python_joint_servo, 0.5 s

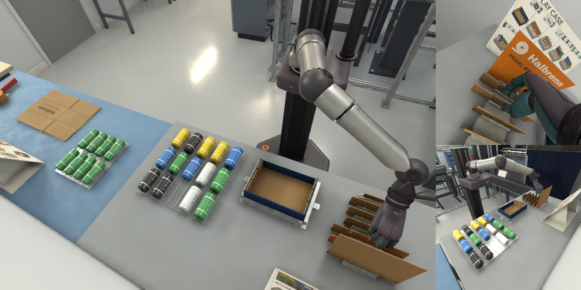R joints -11 78 58 62 77 -62 -92, 653 368 85, 0 0 -100, 99 -10 0, 16, tips 15 32 125, 24 62 125, 6 63 126, -10 40 66, -22 39 59. Torso joints 755. Base. Camera 1073 85 955, -55 -31 -78, -37 92 -11
arm.servo_j([-0.200, 1.362, 1.014, 1.075, 1.350, -1.077, -1.613])
arm.gripper.move(0.016)
arm.move_thumb(0.015, 0.032, 0.125)
arm.move_index(0.024, 0.062, 0.125)
arm.move_middle(0.006, 0.063, 0.126)
arm.move_ring(-0.010, 0.040, 0.066)
arm.move_little(-0.022, 0.039, 0.059)
torso.move(0.755)
base.move(0.000, 0.000, 0.000)

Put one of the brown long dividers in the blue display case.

arm.servo_j([-0.215, 1.405, 0.987, 1.053, 1.318, -1.048, -1.575])
arm.move_index(0.024, 0.062, 0.126)
arm.move_ring(-0.011, 0.040, 0.067)
arm.move_little(-0.021, 0.039, 0.059)
